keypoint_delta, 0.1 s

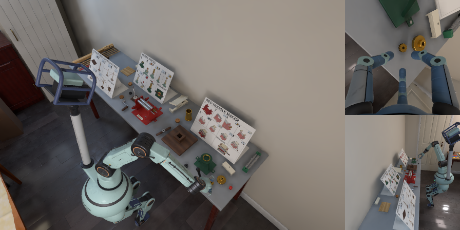R 203 1331 565, 41 83 38, 89 -27 -38, 45, tips 0 -30 147, 27 15 146, -27 16 147. Base. Camera 1396, -1 76 65, 100 2 0

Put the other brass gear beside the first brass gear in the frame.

R510500510497500504505495503i499500500m499500500 B500500500
